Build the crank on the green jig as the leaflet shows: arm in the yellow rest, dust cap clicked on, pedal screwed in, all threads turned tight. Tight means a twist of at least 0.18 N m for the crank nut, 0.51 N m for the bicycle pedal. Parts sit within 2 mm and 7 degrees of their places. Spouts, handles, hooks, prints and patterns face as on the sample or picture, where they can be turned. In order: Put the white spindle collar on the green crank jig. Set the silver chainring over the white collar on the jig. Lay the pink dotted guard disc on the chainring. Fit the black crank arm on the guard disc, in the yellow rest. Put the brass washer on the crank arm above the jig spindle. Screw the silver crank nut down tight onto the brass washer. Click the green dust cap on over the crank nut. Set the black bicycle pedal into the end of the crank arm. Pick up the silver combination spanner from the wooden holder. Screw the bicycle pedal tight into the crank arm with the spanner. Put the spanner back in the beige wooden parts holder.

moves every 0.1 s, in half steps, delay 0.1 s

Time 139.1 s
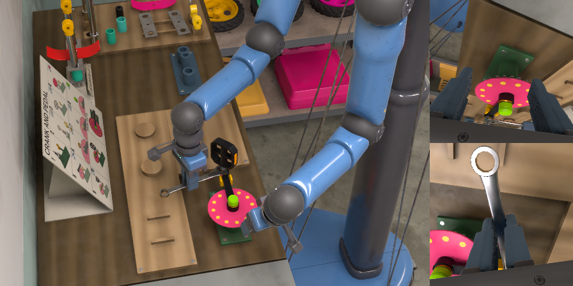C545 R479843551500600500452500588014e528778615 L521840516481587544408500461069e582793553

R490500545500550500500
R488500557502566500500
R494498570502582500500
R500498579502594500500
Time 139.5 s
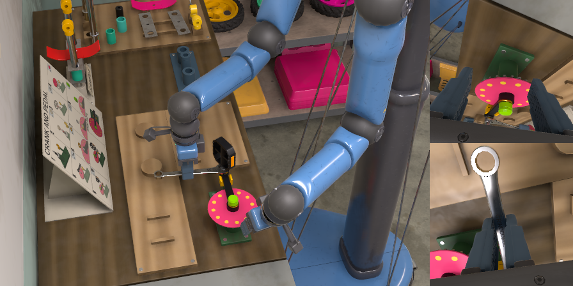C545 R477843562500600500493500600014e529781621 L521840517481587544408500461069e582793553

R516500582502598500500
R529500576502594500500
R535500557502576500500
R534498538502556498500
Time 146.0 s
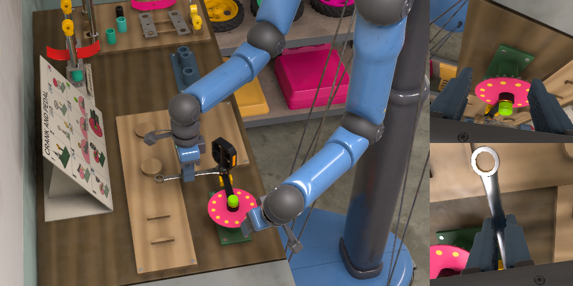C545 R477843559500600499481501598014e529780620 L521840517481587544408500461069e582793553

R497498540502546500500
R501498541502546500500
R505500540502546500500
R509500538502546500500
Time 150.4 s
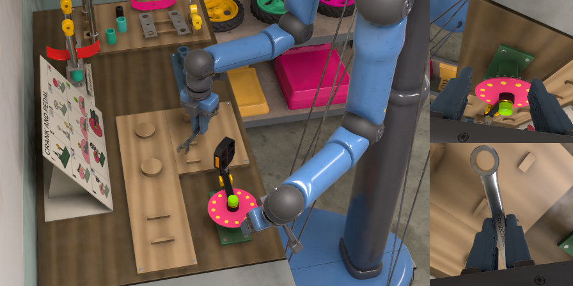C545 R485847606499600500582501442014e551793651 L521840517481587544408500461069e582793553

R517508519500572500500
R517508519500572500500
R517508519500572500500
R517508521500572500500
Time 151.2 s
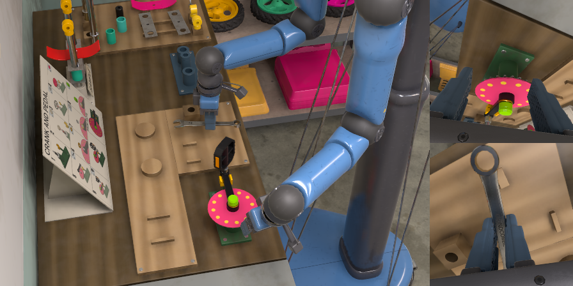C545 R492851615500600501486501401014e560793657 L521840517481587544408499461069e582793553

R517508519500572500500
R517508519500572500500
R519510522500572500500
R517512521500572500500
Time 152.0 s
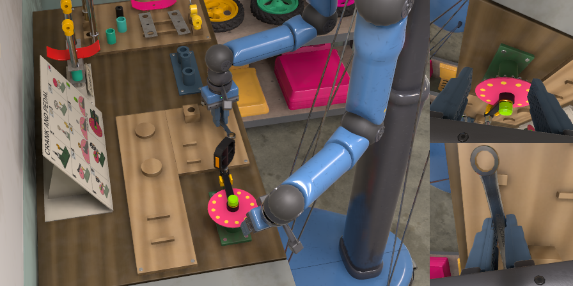C545 R499857623501600500406501465014e568792661 L521840517481587544408499461069e582793553

R505536505502522500500
R502530502
R500524500
R500520500
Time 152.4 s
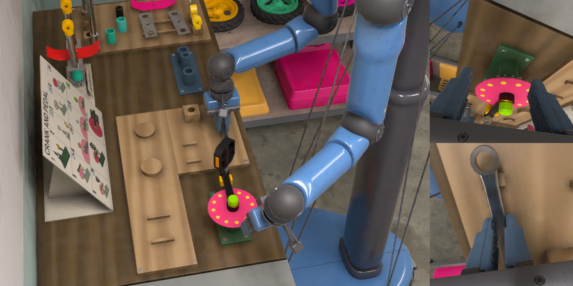C545 R500865625501600501402501478014e569792661 L521840516481587544408499461069e582793553

R500510500
hold
hold
R500500500500500500520
hold
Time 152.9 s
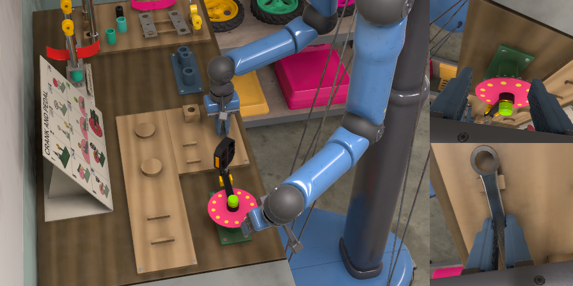C545 R500867624501600501402501478014e569792661 L521840517481587544408499461069e582793553

hold
hold
hold
hold
R500470500 L493502470485494491500
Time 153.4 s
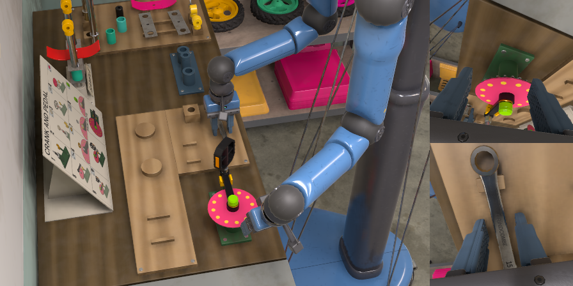C545 R500867624501600501402501478034e569792661 L521840516481587544408499461069e582793553

R500438500 L485502438469486480500
R500416500 L477502413458478474500
R500408500 L475502402452476473500
R500420500 L479500415457478478500
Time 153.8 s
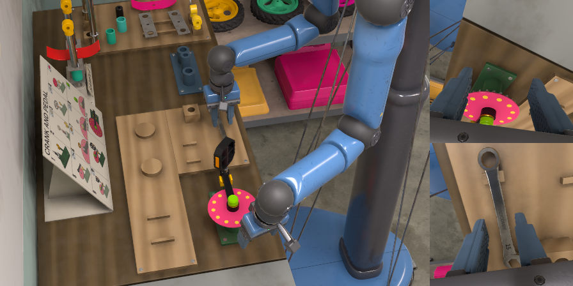C545 R500855625500600501402500478034e570792662 L519840505489596525412502452069e579793549

R502442500 L485500438468484484500
R502468500 L492500466481492493500
hold
R500498502
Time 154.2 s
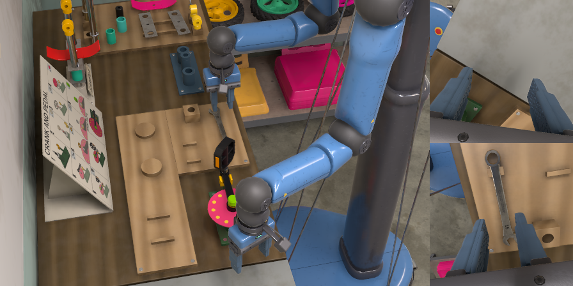C545 R500842624501600501402501478034e570792662 L515841491500600500419500441069e573793544

L502498502500500500500
hold
L500500500
hold
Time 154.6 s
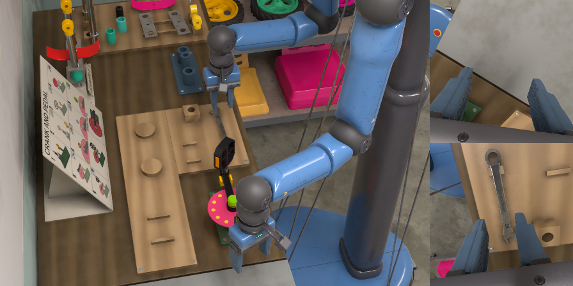C545 R500842625501600501402501478034e570792662 L515840491500600500419500441069e574793544

hold
hold
hold
hold
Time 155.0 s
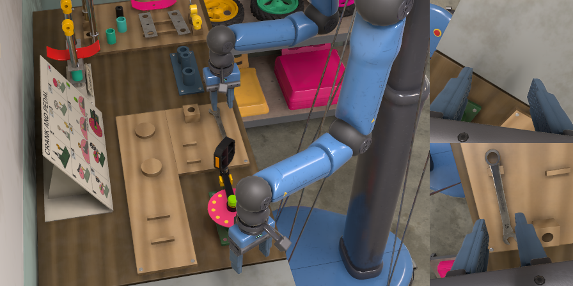C545 R500842625501600501402501478034e570792662 L515841491500600500419500441069e574793544

hold
hold
hold
hold
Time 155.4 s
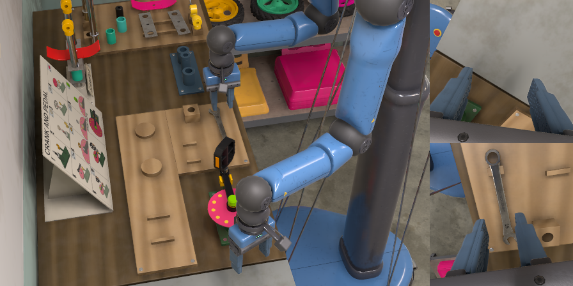C545 R500842625501600501402501478034e570792662 L515841491500600500419500441069e574793544

done
